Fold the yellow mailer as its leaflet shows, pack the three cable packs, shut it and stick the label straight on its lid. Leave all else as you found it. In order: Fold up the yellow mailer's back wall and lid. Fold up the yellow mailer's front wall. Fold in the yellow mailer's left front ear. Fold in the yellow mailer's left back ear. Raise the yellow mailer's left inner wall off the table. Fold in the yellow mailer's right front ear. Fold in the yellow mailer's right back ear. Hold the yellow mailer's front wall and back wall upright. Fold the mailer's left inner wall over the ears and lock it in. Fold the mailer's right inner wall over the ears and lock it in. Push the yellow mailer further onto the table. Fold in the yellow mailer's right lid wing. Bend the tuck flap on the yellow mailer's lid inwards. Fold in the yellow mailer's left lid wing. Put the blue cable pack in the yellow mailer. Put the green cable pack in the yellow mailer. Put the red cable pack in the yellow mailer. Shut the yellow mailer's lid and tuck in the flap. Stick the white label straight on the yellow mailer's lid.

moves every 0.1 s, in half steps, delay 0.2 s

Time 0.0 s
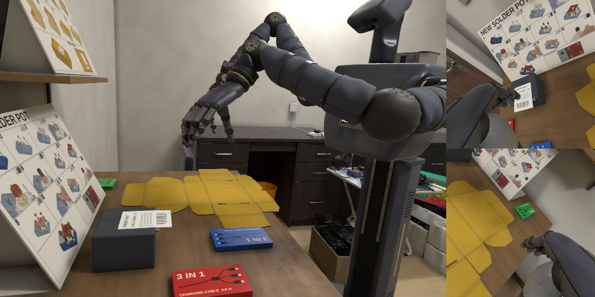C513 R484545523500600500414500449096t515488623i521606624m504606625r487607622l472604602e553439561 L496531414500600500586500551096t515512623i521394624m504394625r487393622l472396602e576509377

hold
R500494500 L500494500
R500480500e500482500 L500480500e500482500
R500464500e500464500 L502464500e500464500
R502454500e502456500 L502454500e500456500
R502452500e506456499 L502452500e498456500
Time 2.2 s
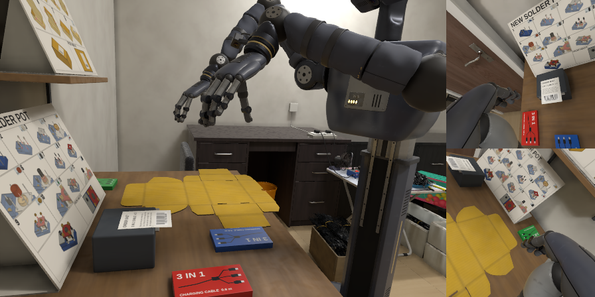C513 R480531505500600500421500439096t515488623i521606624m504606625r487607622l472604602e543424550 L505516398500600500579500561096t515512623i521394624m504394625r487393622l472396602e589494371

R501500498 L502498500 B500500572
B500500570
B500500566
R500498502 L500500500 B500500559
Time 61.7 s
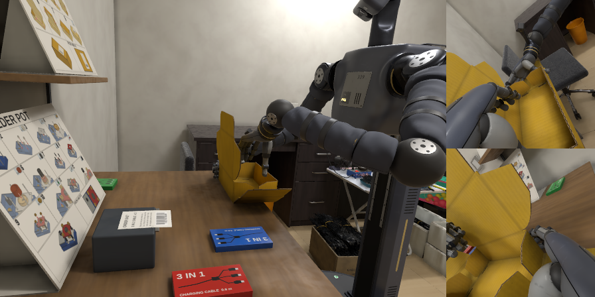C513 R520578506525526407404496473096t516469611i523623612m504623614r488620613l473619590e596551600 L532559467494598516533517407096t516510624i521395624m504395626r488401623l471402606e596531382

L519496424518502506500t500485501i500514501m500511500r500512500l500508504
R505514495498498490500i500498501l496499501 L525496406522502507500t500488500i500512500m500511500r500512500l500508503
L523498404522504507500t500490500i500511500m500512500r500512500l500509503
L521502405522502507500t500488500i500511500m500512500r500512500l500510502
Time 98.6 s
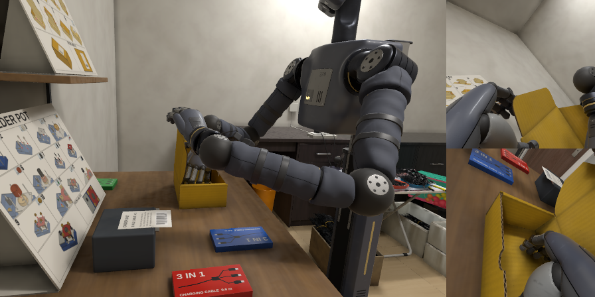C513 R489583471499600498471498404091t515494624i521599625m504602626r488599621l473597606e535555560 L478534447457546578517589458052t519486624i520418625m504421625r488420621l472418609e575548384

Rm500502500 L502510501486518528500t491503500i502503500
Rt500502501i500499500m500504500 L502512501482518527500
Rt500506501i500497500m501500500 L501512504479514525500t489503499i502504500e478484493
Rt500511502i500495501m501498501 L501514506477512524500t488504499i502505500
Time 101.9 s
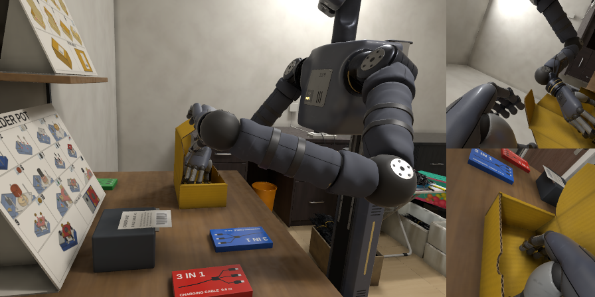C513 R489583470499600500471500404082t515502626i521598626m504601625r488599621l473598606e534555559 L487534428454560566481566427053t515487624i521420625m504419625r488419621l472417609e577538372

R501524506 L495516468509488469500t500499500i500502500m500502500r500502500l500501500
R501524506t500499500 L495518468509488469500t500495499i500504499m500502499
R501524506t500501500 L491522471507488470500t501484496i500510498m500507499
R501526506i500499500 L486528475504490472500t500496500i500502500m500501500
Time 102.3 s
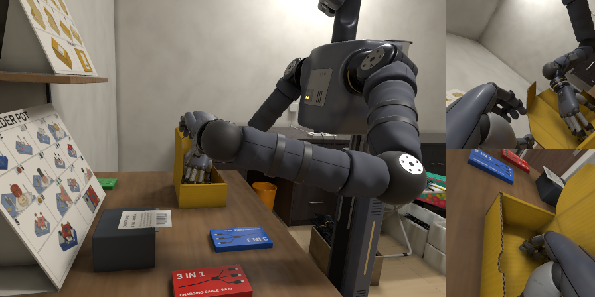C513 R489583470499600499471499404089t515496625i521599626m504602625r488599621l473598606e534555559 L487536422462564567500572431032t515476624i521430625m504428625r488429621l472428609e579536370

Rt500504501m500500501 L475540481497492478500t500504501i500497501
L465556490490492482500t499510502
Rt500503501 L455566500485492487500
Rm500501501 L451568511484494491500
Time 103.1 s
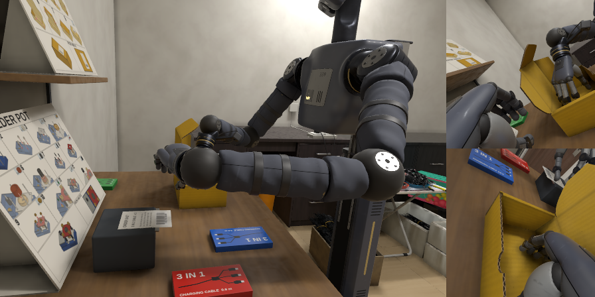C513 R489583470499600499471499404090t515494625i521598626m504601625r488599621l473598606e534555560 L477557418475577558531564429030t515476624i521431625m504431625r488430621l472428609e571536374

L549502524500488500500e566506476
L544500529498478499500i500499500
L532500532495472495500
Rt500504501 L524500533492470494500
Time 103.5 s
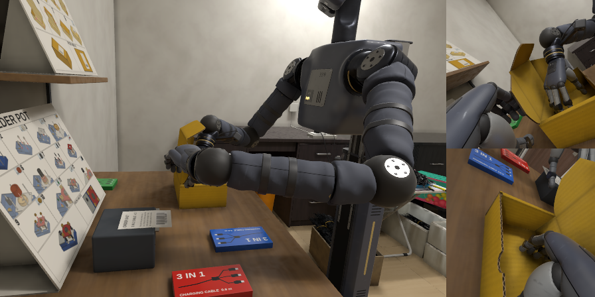C513 R489583470499600499471499404090t515494625i521597626m504601625r488599621l473598606e534555560 L483558427472577557534563430030t515476624i521432625m504431625r488430621l472428609e579538372

Rm500501501 L516500533492468494500i501496500
L511500530495468495500
L506498525495470497500i501496501
Rt500506501m500500501 L503498524497476497500i501496501
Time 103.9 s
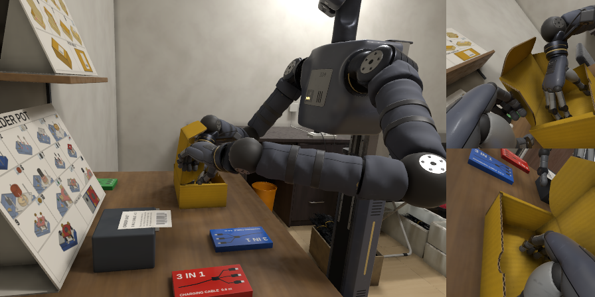C513 R489583470499600499471499404090t515494625i521597626m504601625r488599621l473598606e534555560 L489558433463581545552558437029t515476624i520433625m504431625r488430621l472428609e590534366

Ri500499500 L502498526497478497500
L499500529497474495500
L494500526496468493500
Rt500505501 L491500523496464493500
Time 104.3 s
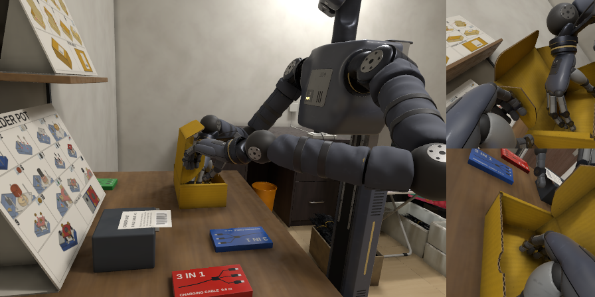C513 R489583470499600499471499404090t515494625i521597626m504601625r488599621l473598606e534555560 L490558438457584535565555447030t515476624i521431625m504431625r488430621l472428609e591531364

Rt500504501i500501500m500500501 L489500523495464495500
Rt500503500 L487502524495464495500
Rm500501501 L485502522497462495500
L483502522499464494500
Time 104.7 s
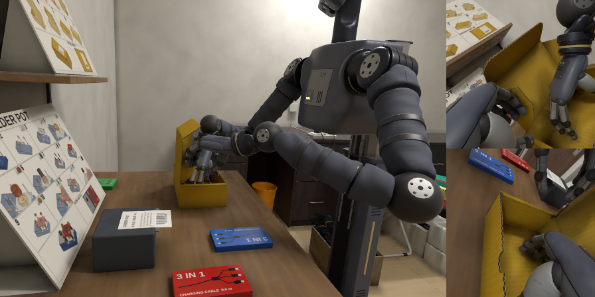C513 R489583470499600499471499404089t515494625i521597626m504602625r488599621l473598606e534555560 L490557443454586524577551462031t515476624i521430625m504431625r488430621l472428609e593549379

L482502521499468494500i500499500
Rt500503501 L488504511497480497500
Rt500502501i500501500 L493504504i500500501
L494504499500498498500
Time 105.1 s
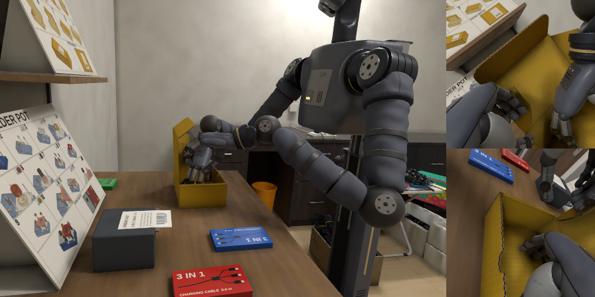C513 R489583470499600499471499404090t515494624i521598626m504602625r488599621l473598606e534555560 L487556448453588509586548485031t515476624i521429625m504431625r488430621l472428609e590561398

hold
R496502501500500500500 Li500500499
hold
R498504499
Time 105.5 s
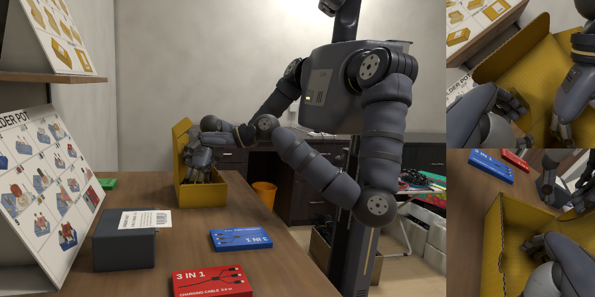C513 R489583470499600499471499404091t515494625i521598626m504601625r488599621l473598606e534555560 L487557448453588507587548488030t515476624i521430626m504431625r488430621l472428609e589562400

hold
hold
hold
hold
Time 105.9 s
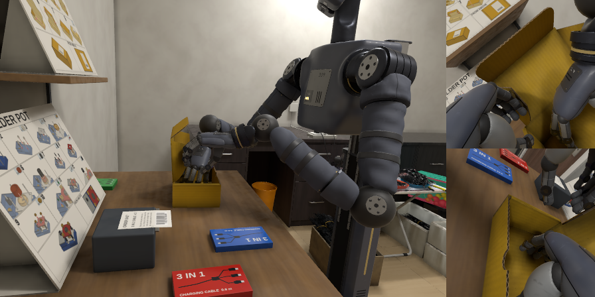C513 R489583470498600499471498404090t515495625i521599626m504602625r488599621l473598606e534555559 L486557448453588507587547488030t515476624i521431625m504431625r488430621l472428609e589562400

R500500500
Li500500501
L500502500
hold
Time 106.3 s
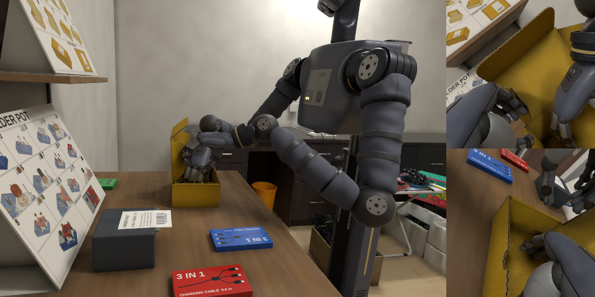C513 R489583470498600499471499404090t515495625i521599626m504603625r488599621l473598606e534555559 L486557448453588507587547488030t515476624i521431625m504431625r488430621l472428609e589562401

hold
Rr500501500 L521500503499504496500
Rt500499500i500501500m500499500r500502500l499502499 L548498505498510492500
R502506501t500497500i500502500l499503499 L560498501498512490500
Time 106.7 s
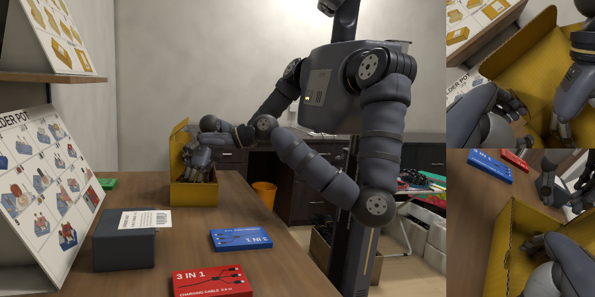C513 R489583470499600499471499404090t515495625i521599626m504603625r488599621l473598606e534555559 L487557448454588507587547487030t515476624i521431626m504431625r488430621l472428609e589562401

R505512505501500498500i500502500r500502500 L560498494497512488500
R506492507 L551498472496506482500i500500499
R503462505t501498499 L538498444494500475500
R498458500t501499500 L523498449495496479500
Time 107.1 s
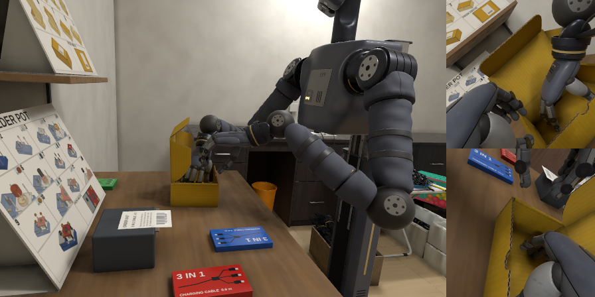C513 R489583470499600499471499404093t514493625i521601626m503603625r488602621l472600604e534555560 L500557448462592509590539479030t515476624i521431626m504431625r488430621l472428609e595560394

R498480500 L509498477498498490500
hold
Rt500501500
R500500500
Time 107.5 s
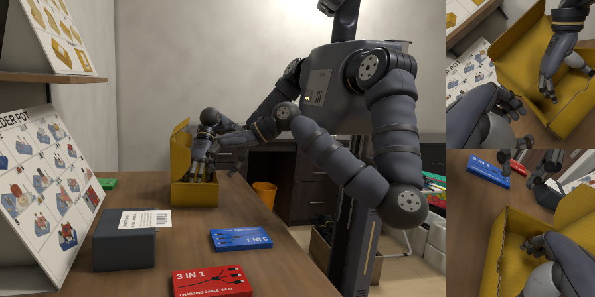C513 R489577471500600500471500404094t515492624i521601626m504602625r488602621l472601604e532554560 L505556439473596506594528479030t515476624i521431625m504431625r488430621l472428609e596555386

hold
hold
R504498499 L502500500
hold
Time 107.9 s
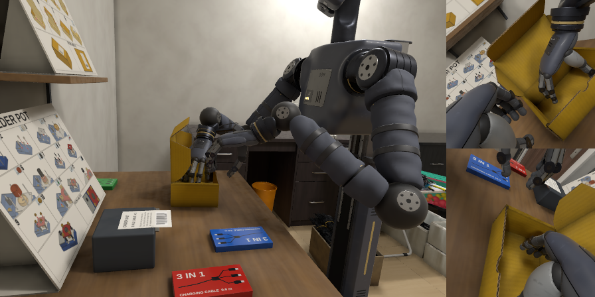C513 R489577471500600500471500404093t515493624i521601626m504602625r488602621l472601604e532554560 L505556440473596506594528479030t515476624i521431625m504431625r488430621l472428609e595555386

hold
hold
R501458506500508500500 L500504482499514496500t500507500i500493500m500493500r500493500l500493500
R503420514500518500500 L500504465496528493500t500515500i500485500m500485500r500487500l500485500
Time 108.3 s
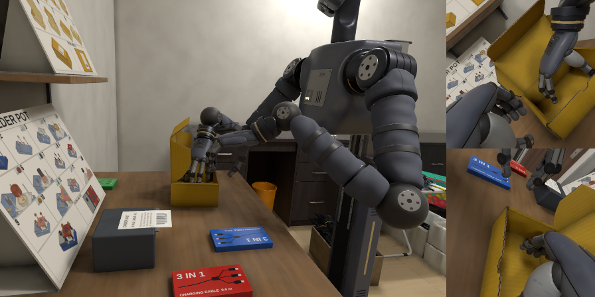C513 R490577471500600500471500404093t515493624i521601626m504602625r488602621l472601604e532554560 L505556439473596506594528479030t515476624i521431625m504431625r488430621l472428609e596555386

R508416525500518500500 L500502457496532493500t500522500i500477500m500478500r500479500l500481499
R514434542496516501500 L500502457497534495500t500522500i500478500m500479500r500483501l501483497
R521458565492510502500 L499504459497534495500m500485500r500485500
R527478582491506504500 L499502461496532493500t500508500r500491500l500494497
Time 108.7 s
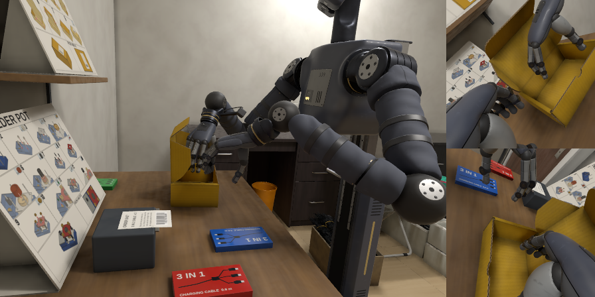C513 R491564474499600499462499408093t515493624i521601626m504602625r488602621l472601604e529552561 L505557433478597508590523463057t515489624i521417625m504417625r487418622l472413609e597547376

R525486591489504505500 L501502459496532493500
R522490594489504505500e568488597 L501504459496532493500
R509492592491504504500e566480591 L505508460496532493500
R493490592493504504500e558468583 L511512460497534495500
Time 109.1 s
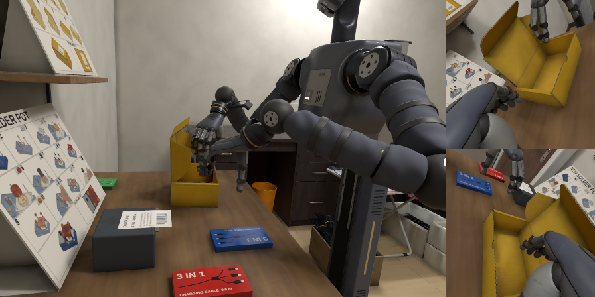C513 R496556493496599491456490411093t515493624i521601626m504602625r488602621l472601604e538551578 L506558423486599510577517439087t515504624i521403625m504402625r487402622l473405607e597535366

R475490588495504503500 L516518461495534495500
R461490579494504501500 L520522463493532496500
R445492562496504501500 L524524462493532496500
R432494544499506502500 L526524463493532496500
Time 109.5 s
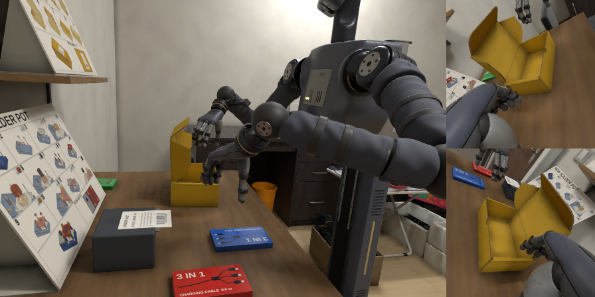C513 R493554513492599485454483413093t515493624i521601626m504602625r488602621l472601604e551544596 L509561414492599509560512421087t515504624i521403625m504402625r487402622l473405607e597529362

R419496523500506502500 L526526461493532496500
R411498504500508500500 L526528461491534496500
R404500493500508500500 L526526463491534496500
R403502490500508500500 L525524466493530496500
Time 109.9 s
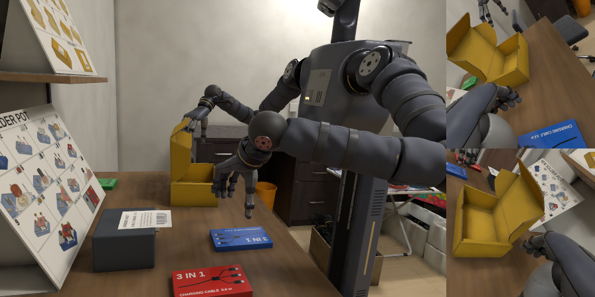C513 R477553521491598484450481415093t515493624i521601626m504602625r488602621l472601604e548540599 L515567406497600504539505408087t515504624i521403625m504402625r487402622l473405607e598527360

R410508484500508500500e442506446 L515516478495518497500
R416516476500508502500e450508442
R422528467500506502500 L502500500
R428538457500506502500
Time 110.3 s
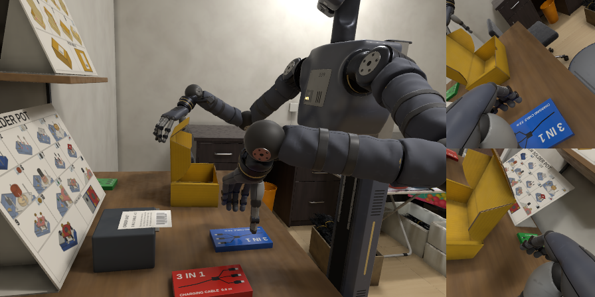C513 R456554518491598484445482418093t515493624i521601626m504602625r488602621l472601604e534541588 L519571399499600500521500402087t515504624i521403625m504402625r487402622l473405607e598526360

R437548449
R442554444500504502500
R441556442500506502500
R441554440
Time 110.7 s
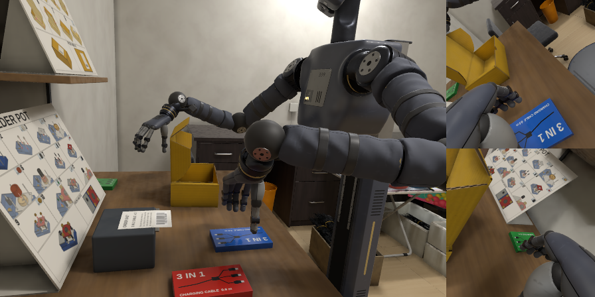C513 R442562509490598485443482420093t515493624i521601626m504602625r488602621l472601604e525542575 L519571400500600500521500402087t515504624i521403625m504402625r487402622l473405607e598526360

R443554441500504502500
R448552444500504502500
R468534466
hold
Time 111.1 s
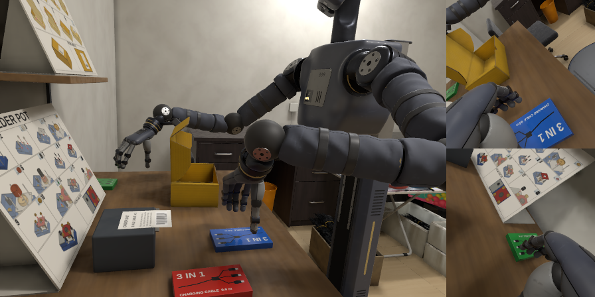C513 R429574497489598485440482422093t515493624i521601626m504602625r488602621l472601604e517541559 L519571400500600500522500402087t515504624i521403625m504402625r487402622l473405607e598526360

hold
hold
hold
R500500498
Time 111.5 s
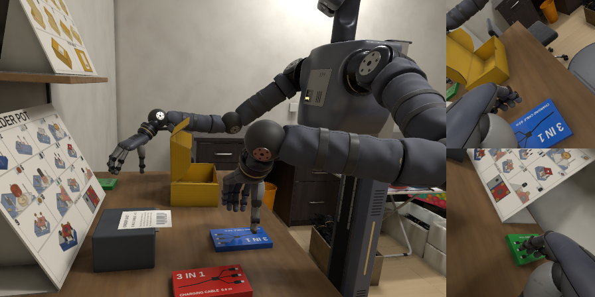C513 R425578492488598485440481422093t515493624i521601626m504602625r488602621l472601604e515539553 L519571400500600500522500402087t515504624i521403625m504402625r487402622l473405607e598526360

R500500498t505502501i500503499
Rt531521501i501514494m500509499r500503499l500501500
Rt555550489i503525488m500520497r498515496l498505497
Rt553576469i505536476m501542484r497527489l494511492
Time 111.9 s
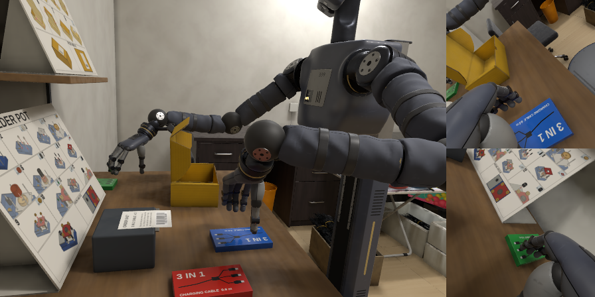C513 R425578492488598485440481423093t518494625i521602625m504602625r488602621l472601604e515540553 L519571399500600500522500402087t515504624i521403625m504402625r487402622l473405607e598526360

Rt519586454m501538483r496534481l490518485
Rt487567459m501524486r496528480l490517485
Rm500511490r498514489
Ri501503496m500506493r499506494
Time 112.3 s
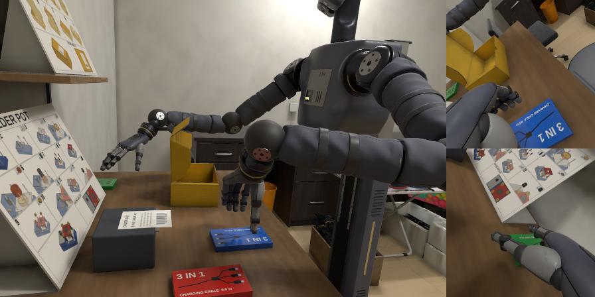C513 R425578492488598485440481423048t577579589i526639602m504645610r484634607l465613596e515540553 L519571399500600500522500402087t515504624i521403625m504402625r487402622l473405607e598526360

Rt494504498
R500518502t497502499r500502498l499504496 L500514500
R499552506 L499542502
R499566506t499501500i500501499l500501498 L497552505
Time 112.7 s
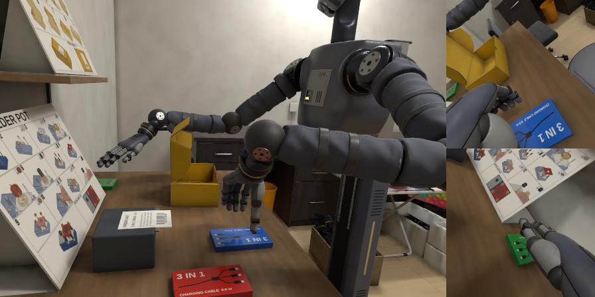C513 R425578492488598485440481423029t557603575i527642598m505652603r483644598l461618591e515540553 L519571400500600500522500402087t515504624i521403625m504402625r487402622l473405607e598526360

R499554504 L499540502
R500538500 L500526500
R502530500l499504495 L500520502
R500520502t501500500 L500516502
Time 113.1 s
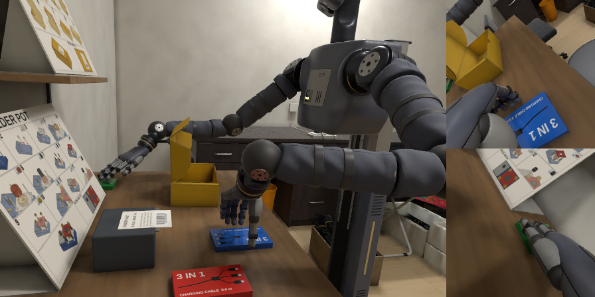C513 R425590493489598485440481423029t556604574i527644597m505653602r483645597l461618591e516541550 L519581400500600500522500402087t515504624i521403625m504402625r487402622l473405607e598529362

R500514502
Ri500499501
hold
Rr499499501
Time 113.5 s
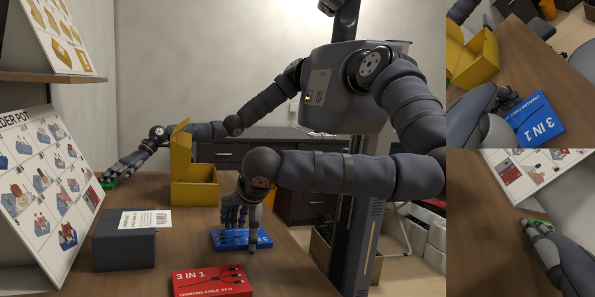C513 R425593493487598484440480423031t557604574i527645596m505656599r483646596l461620589e516542549 L519583400500600500522500402087t515504624i521403625m504402625r487402622l473405607e598531363

Rt499500500i500498502m499497504
R502508501m499497505r499498502 Lt500496500i500505500m500504500r500503500l499505502
R507508504503502495500m499496505 Lt500495500i500506500m500505500r500504500l499506502
R517508510503504495500i499498502m500495506 Li500506500m500505500l500506502
R536510522503506495500i499498502m500496504r500498502 Lt500496500i500506500m500505500r500504500l500504500
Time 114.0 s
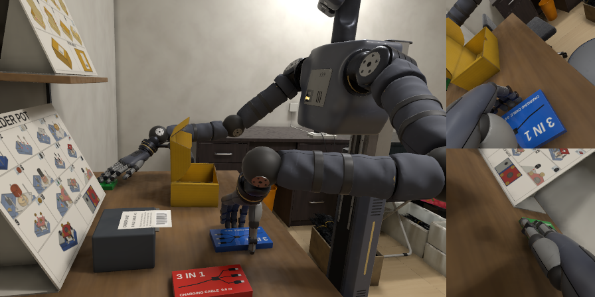C513 R425593493487598484440479423031t556604574i527644596m504656599r482646596l461620589e517542549 L519583400500600500522500402086t515504625i521404625m504403625r487402622l473406608e598531363

R553510533503508497500i500498503m500495506 Lt500496500i500506500m500505500r500504500l499501499
R562508537503510497500i500497503m501494507 Lt500496500i500506500m500505500r500504500l499499499
R561508535503510495500i500499502m501493508r501498503 Lt500501500i500501500m500505500r500504500l499497498
R561506533503510495500i500501499 Lm500501500r500504500l499496498
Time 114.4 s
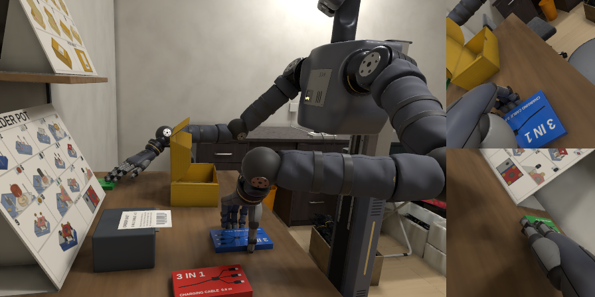C513 R431593497486598484437479426031t556604574i526643596m504656599r482645597l461620588e523548556 L519583400500600500522500402074t515499624i521411625m504409625r487408622l474417611e598531363

R559504534501510496500r501500500 L500496498t500494500i500503500r500507500l499497498
R559498534501510498500m500501499r500501499 L500472500t501488501i500506501l499497498
R559498534502510500500m500502498r500501498 L500448502500498500500m500502500r500500499l499497498
R557500532500510500500m500503497 L496444507500492500500l499498498
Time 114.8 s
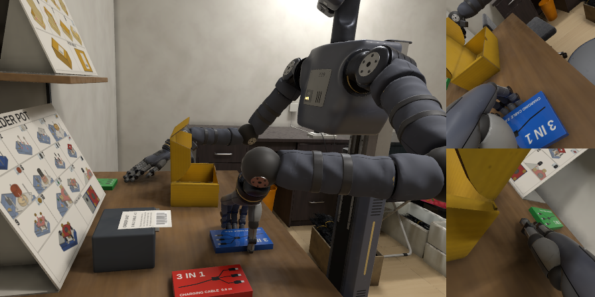C513 R445594504486598486431480431028t556604574i526643598m505650606r483644599l460621588e536554568 L519583400500600500522500402073t515500624i521412625m504412625r487412622l473418611e598530363

R557500532500510498500m500502497 L491452514500486500500t499490500i500506500r500501500
R556500530501508498500 L486462520500476500500t499491500
R556500530502508500500m500501499 L481470525500468500500
R557500532500510500500 L482472529500466500500
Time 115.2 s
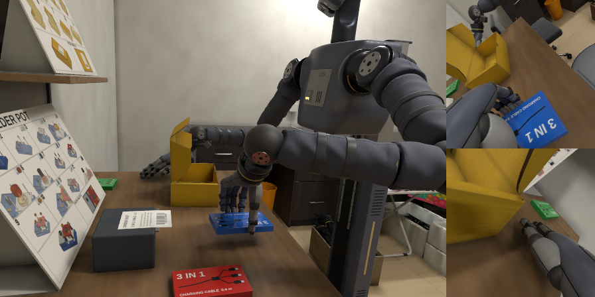C513 R457594512485598487425481437029t556604574i526643597m504653603r483644597l460621588e548557577 L518572402500600500527500404071t516497625i521412626m504411625r487412621l473417610e597527361

R552496531500508500500 L480472529502466500500
R531480518 L480474529500466500500
R505464503501498498500 L481476531500466500500
R482448492503486497500 L483480533500466500500
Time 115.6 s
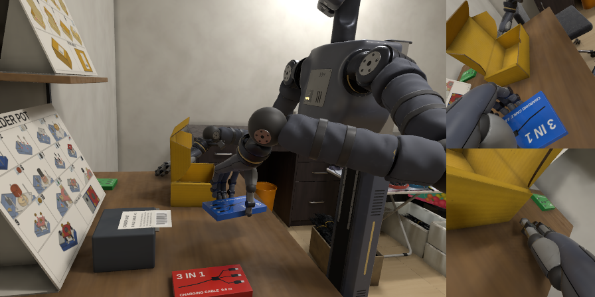C513 R470593519484598489421481442030t556604574i526643597m504654602r483645597l460621588e561557584 L513566407500600500551500414071t515498624i521413626m504412625r487412622l472416609e597527360

R468438485505474495500 L488484536500466500500
R461436482507468494500e416468499 L491488541500466500500
R459442481507466494500 L492490545500466500500
R459456481507466494500 L494492546500466502500
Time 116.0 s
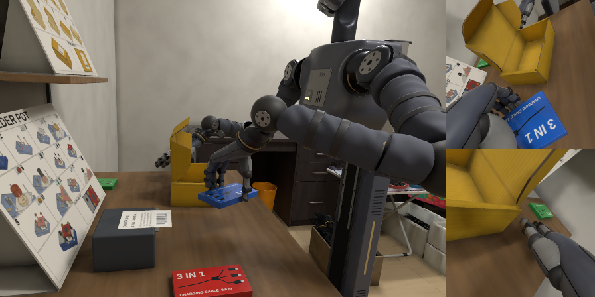C513 R467583518487599490427484434030t556604574i526643597m504654602r483645597l460621588e553553586 L510561415500600500571500430071t515498624i521413626m504412625r487412622l472416609e595529362

R459468483507466496500 L495494548500466502500
R459482481505466497500 L495498550500466500500
R459490481505466495500 L494496553500466500500
R459494481507466494500 L491496560500466500500
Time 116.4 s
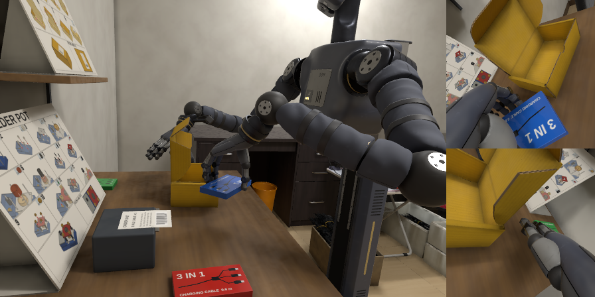C513 R458572513493600493447491416030t556604574i526643597m504654602r483645597l460621588e535546583 L508559425499600500587500451071t515498624i521413626m504412625r487412622l472416609e590535366

R459494481507466496500 L489496566500466500500
R461494480505466497500 L487498575500466500500
R463494482505468497500l500499500 L484498582500466500500
R479496488504480499500 L483500586500468500500
